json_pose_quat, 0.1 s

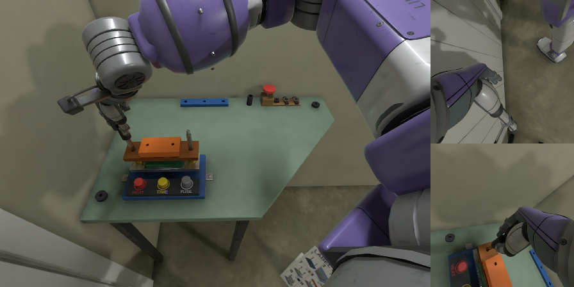R 532 -59 987, 1 1 -100, 98 17 1, 14, tips 15 32 124, 23 61 125, 6 62 125, -10 43 56. L -35 331 404, -62 17 -76, -78 -7 62, 96, tips 15 12 123, 21 -106 124, 4 -106 125, -13 -107 122. Base. Head -36 50. Camera 149 -45 1308, 52 -38 -77, -59 -81 0
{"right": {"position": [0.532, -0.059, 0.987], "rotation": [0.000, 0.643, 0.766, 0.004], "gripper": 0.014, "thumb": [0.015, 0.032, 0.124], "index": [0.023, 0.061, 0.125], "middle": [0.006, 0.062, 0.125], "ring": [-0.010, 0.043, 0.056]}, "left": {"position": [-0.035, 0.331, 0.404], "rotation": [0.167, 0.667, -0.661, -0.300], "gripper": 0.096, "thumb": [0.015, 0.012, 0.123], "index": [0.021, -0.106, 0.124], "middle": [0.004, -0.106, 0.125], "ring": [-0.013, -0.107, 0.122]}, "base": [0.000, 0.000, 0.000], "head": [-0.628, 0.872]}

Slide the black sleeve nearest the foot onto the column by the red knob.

{"right": {"position": [0.532, -0.059, 0.958], "rotation": [0.001, 0.643, 0.766, 0.005], "gripper": 0.000, "thumb": [0.015, 0.038, 0.122], "index": [0.023, 0.059, 0.124], "middle": [0.006, 0.057, 0.123], "ring": [-0.010, 0.042, 0.056]}, "left": {"position": [-0.034, 0.331, 0.404]}, "head": [-0.626, 0.872]}
